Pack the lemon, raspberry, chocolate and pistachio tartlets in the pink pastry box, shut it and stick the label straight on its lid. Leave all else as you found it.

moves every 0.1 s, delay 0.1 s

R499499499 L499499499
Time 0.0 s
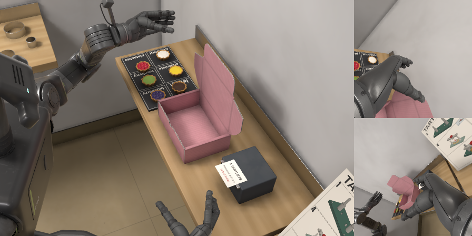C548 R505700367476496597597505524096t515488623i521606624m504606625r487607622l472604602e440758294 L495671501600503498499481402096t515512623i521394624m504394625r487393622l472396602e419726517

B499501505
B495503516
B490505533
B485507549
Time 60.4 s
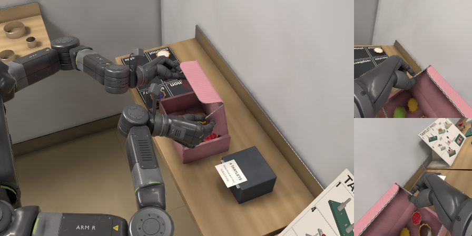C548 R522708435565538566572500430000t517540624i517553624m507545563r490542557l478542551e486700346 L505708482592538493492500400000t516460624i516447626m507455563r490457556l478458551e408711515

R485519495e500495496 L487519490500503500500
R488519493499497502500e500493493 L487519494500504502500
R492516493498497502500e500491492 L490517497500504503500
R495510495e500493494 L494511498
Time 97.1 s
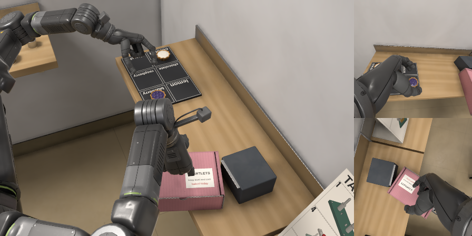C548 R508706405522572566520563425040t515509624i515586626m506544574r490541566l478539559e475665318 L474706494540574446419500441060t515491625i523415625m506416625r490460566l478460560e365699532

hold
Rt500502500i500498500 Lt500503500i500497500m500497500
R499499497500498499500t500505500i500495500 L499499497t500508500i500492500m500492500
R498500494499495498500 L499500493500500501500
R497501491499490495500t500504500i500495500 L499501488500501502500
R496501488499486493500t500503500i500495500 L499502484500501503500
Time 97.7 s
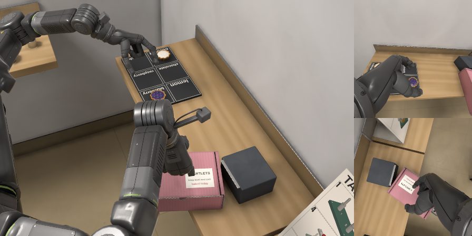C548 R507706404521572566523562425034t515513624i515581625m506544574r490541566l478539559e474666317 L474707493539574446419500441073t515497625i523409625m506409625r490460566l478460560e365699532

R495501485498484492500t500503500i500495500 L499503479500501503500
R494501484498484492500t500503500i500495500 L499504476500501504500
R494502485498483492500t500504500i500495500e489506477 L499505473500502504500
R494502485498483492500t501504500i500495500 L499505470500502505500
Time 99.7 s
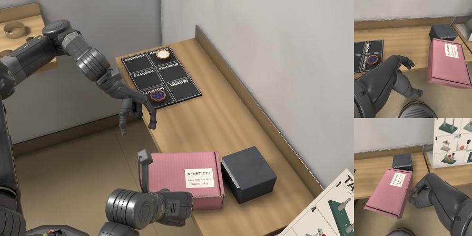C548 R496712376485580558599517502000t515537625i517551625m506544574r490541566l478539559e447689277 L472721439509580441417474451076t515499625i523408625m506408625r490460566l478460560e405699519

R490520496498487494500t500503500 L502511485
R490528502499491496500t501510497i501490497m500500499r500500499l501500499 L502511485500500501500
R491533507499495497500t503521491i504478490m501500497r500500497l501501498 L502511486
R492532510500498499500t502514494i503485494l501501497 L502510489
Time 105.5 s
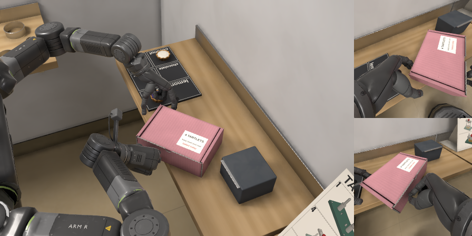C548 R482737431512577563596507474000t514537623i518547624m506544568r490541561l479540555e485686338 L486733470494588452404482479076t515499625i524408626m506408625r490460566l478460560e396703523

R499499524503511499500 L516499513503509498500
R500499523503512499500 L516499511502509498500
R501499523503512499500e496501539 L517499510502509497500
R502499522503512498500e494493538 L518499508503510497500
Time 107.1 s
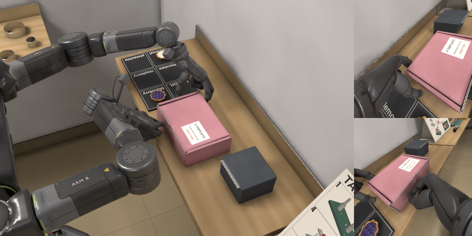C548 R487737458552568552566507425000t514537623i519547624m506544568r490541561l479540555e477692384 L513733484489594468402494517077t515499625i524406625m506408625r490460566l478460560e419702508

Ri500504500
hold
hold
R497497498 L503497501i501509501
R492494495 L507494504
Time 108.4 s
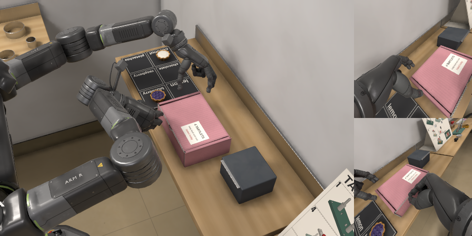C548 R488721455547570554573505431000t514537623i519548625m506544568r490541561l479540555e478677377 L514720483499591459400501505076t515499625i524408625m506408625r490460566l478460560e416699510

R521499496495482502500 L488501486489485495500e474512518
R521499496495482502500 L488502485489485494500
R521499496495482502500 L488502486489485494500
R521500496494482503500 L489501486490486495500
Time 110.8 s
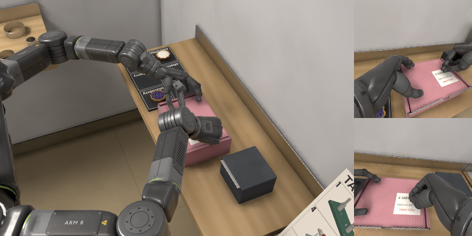C548 R520726442489587548599506512000t514541622i517548624m506544565r490542558l478541553e484682337 L507725471532573440408511463076t517498624i524407625m506407625r490460566l478460560e398710522

R500503487t501499502
R494501491t501500502i500502501e498495494
R490504493t500502501 Lt492501499
R488507496t501510497i501489496m500500499r500500499l500500499
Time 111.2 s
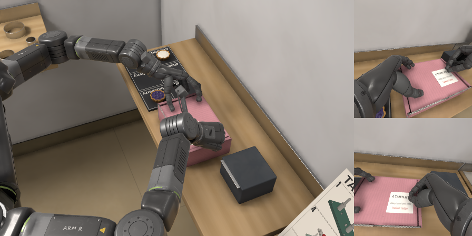C548 R521726437489587548599506512000t515540624i517552625m506544574r490540566l479539560e484681333 L507725471532573440408510463076t516499625i524407625m507408625r490460566l478460560e398710522

R488508503t503523489i504475488m500500497r500500497l500500497 Lt492500499
R489507511t505533482i507465479
R489507518m500500497r500500497l501500497
R490507520t506530484i507466480m500500497r500500497
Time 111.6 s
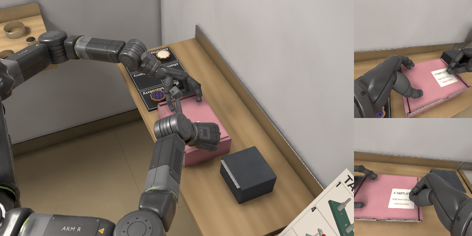C548 R518726437490587548599505511000t513545623i517552625m506544572r490540563l479539557e484680333 L507725471532573440408510463076t515498624i524407625m506408625r490460566l478460560e398710522

R490507520m500500497l501501498
R490507520m500500497r500500497l500501498
R492506519t510520489i504482488m500500497l500500498
R492505516t509517491m500500497r500501497l500500498 Lm500499500
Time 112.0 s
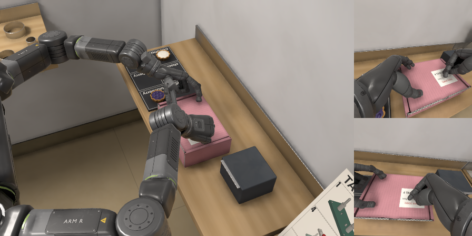C548 R514726445489587547599506512000t509556617i520534618m506545568r490540560l479540555e484680340 L507725471532573440408510463075t515498624i524407625m506408625r490460566l478460560e398710521

R491502508t509512495i502490494m500500497l500501498 Lt493502499
R489500502t508507498i501494497
R487502497t507500501i500499500m500500497r500501498l500501499
R488505494t506491506i499509504r500501498l500501498
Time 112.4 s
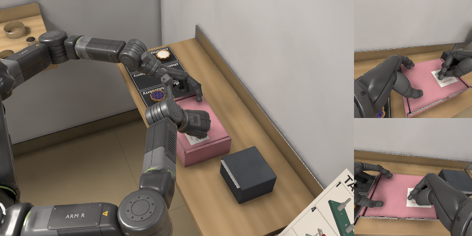C548 R511726449489587547599506512000t509556617i519536620m506547567r490541558l479541552e485680344 L507725471532573440408510463076t515499624i524407625m507408625r490460566l478460560e398710521

R494506490t505488507i499511504m500498499r500501500l500501500
R500506485i499510502m500497502r500500503l501499503
R505506481t504492506i500506501m500497503r500499505l501499504 Lt492501500
R507507479i501505501
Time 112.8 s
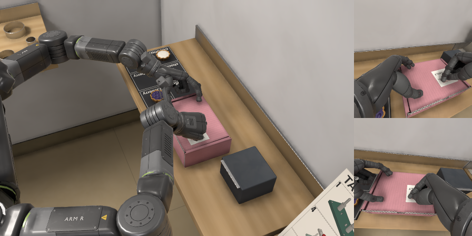C548 R509726446490587548599505512000t510553620i519541621m506545566r490542557l478541552e484680340 L507725471532573440408510463076t516498624i524407625m507407625r490460566l478460560e398710522

R507507477t502493503i501505502r500500501
R506508477t502494502i502505503 Lt491502499
R506508478t501494502 Lt494502499i500501500m500501500
R505507482t500494502i502506503 Lt498496500i500503500m500503500r500500499l501500499
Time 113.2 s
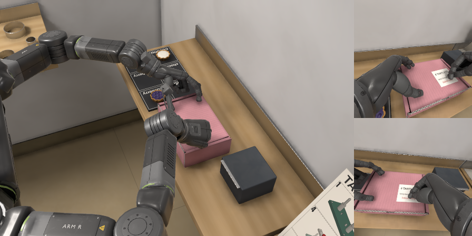C548 R512726439490587548599505512000t511553622i520541620m506545568r490541561l479540555e484681333 L507725471532573440408510463076t516498625i524407625m506407625r490460566l478460560e398710522

R502506488t499494502e498498491 Lt499491501i500506501m500506500r500500497l501500497
Rt498494502i502505502e499498497 Lt499489501
R500506496i502504502 Lt498492500i500502500m499504500r500500497l501500497
Rt497493502i503504503 Lt497498500i500499500m499502500r500500497l500500498
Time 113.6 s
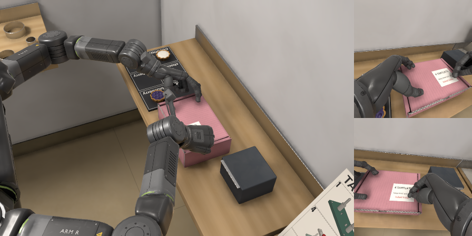C548 R514726435489587548599505512000t512554621i521543621m506545568r490541561l479540555e483680329 L507726471532573440408510463069t518495625i524412626m507409625r490460564l479460557e397710522

Rt496494502 Lt497501499i500497499m499500500r500500497l500500498
R498504496 Lt497503500i500497500m499499500r500499498l500499498
R494500495t495494501i502503501 Ll500499500
R491500494 Lt497504499i500498500r500499501l500500501
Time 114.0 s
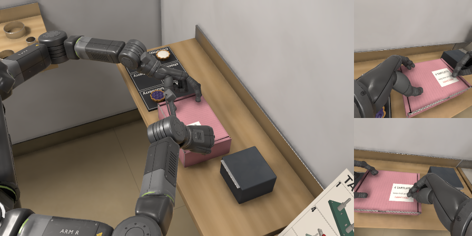C548 R514726434489587548599505512000t513554622i523544623m506545568r490541561l479540555e483680329 L507726471533573440408511463067t518493625i524410626m507410625r490460561l479460555e397710522

R489503494i502502501 Lt497503499r499500502l500501502
R490505500i501501501 Lm499498500r500500502
R490505508i501499500 Lr500500502l500501502
R489504515i500498499 Lr500500502
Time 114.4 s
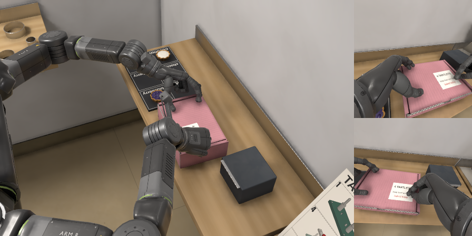C548 R511726433490587548599505511000t512554620i526547624m506544568r490541561l479540555e482680328 L507726471532573440408511463072t518496624i524409626m507410625r490459562l479460556e397710522

R488505520t497492503i498498499
R489505522i497500500 Lt498501500
R489505522i496500500
R489506521 Lr500500501l501500501
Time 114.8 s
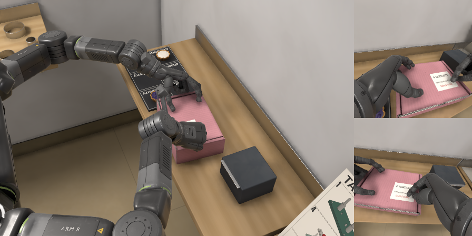C548 R508726438490587547599505511000t509554620i524545624m506544567r490541561l479540555e483679334 L507726471532573440408511463073t517497624i524409626m506408625r490459564l478461558e397710522

R489506520i498499500
R490502516
R492496510i499498499m500500501
R494486501t498490503i499500499
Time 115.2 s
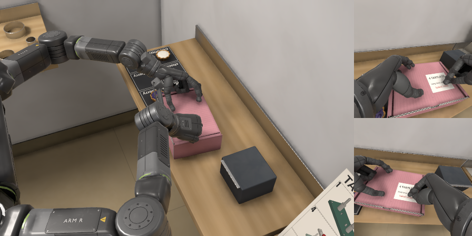C548 R506726445490588547599505511000t509553620i521547625m506544567r490541561l479540555e484679340 L507726471532573440408511463074t518497624i524409626m507408625r490459565l479461559e397710522

R498475492501500500500t497479504i499514503m500500502r500500502l500500502
R500471479503500500500t498469503i499531504r499500503 L498499499
R501477466505500500500t502466501i499534502m500500505r499501503e493495462 L497491500
R502482454507500499500t504477499i497525499m500499505r500500502l500500502e489501447 L493481502e497490504
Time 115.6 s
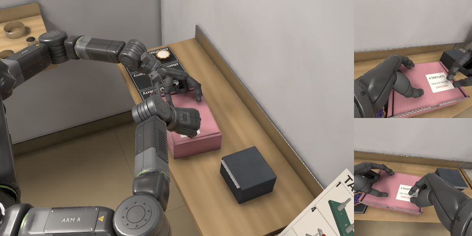C548 R504718443489587548599506512005t506532625i520559627m506544569r490541562l479540556e483676337 L507726471532573440408511463074t518497624i524409626m507408625r490459565l479461559e397710522

R502485449508500499500t505488499i497513498r500500502e485506442 L486471505t499502500i500499500r500500501l500500501e491485507
R502485448508500499500i497505499 L475470511
R501489457506500499500t503499500r500499501l500499501 L471479515
R500495478r500499501 L482491510
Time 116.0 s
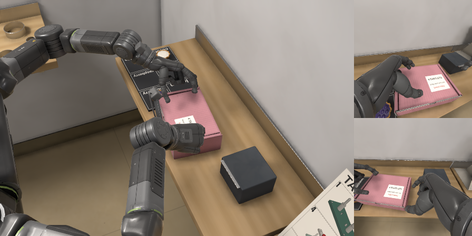C548 R506712424490581557599503512040t511509624i516584625m506543574r490541565l478540558e477677314 L502716474532574440408511463075t515498624i524408626m506408625r490459565l479461559e393705525

R500499495t502500500 L494498504500500500500
hold
hold
Rt501500500
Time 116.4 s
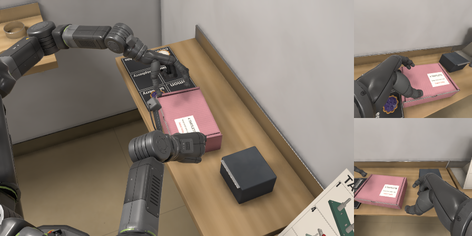C548 R506711419491580559599502512040t513509624i516584625m506543574r490540566l478539559e475679308 L497715476532574441408511463076t515499624i524408626m506408625r490459566l479461560e389705526

Rt501498500i499502500 Lt500499500
R499496494t501493500i499507500 L495497502
R500494486t501493500 L490496506
R500489474t501495500 L481492513
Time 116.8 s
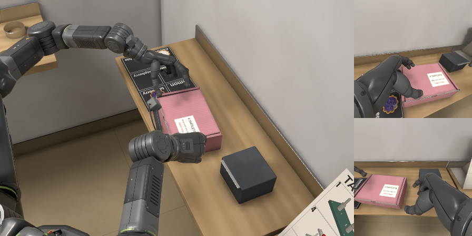C548 R506710418491580559599503512043t514507625i515587625m506543574r490540566l478539559e474679308 L497714477532574441408511463075t515498624i524408626m506408625r490459566l479461560e389704526

R499485463 L472488519
R499484463 L465485524i500501500
R499487471 L461484526
R499492484 L462485526
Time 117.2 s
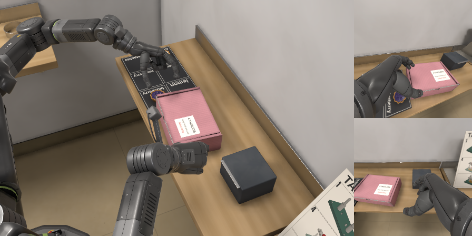C548 R506705405491580559599502512050t515502625i515591625m506543574r490540566l478539559e468681297 L487710484533574441408511463075t515498624i524408626m506408625r490459566l479461560e378703530

L464486525
L471489520
L479492514
L489494507
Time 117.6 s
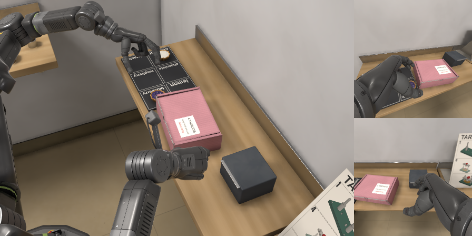C548 R506703401491580559599502512050t515502625i515591625m506543574r490540566l478539559e466681295 L473705494533574441408511463075t515498624i524409626m506408625r490459566l479461560e363700532

hold
hold
hold
L499499499
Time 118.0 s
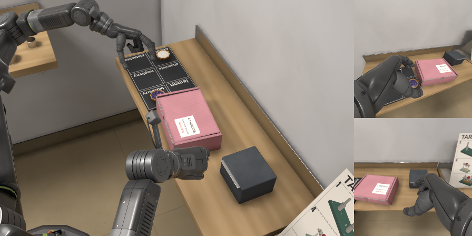C548 R506704401491580559599503512050t515502625i515591625m506543574r490540566l478539559e466681295 L470704496532574441408511463075t515498624i524409626m506408625r490459566l479461560e360700532

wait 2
R499499499
R499499498 L499499498
hold
L499499499
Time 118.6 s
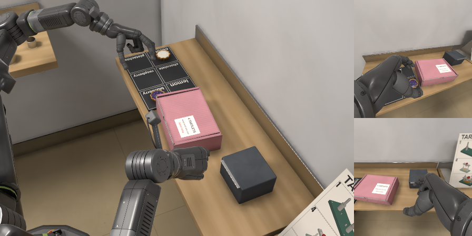C548 R506704401491580559599503512050t515502625i515591625m506543574r490540566l478539559e466681294 L470704495532574441408511463075t515498624i524409626m506408625r490459566l479461560e360700532

hold
hold
hold
hold
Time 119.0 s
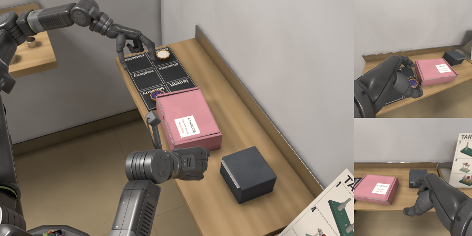C548 R506704401491580559599502512050t515502625i515591625m506543574r490540566l478539559e466681294 L470704495532574441408511463075t515498624i524409626m506408625r490459566l479461560e360700532

hold
hold
hold
hold
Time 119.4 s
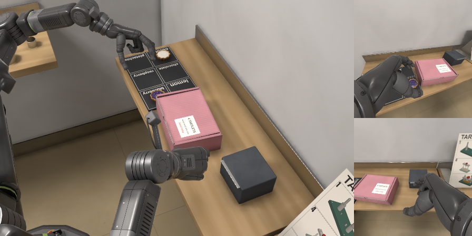C548 R506704401491580559599502512050t515502625i515591625m506543574r490540566l478539559e466681294 L470704495532574441408511463075t515498624i524409626m506408625r490459566l479461560e360700532

done
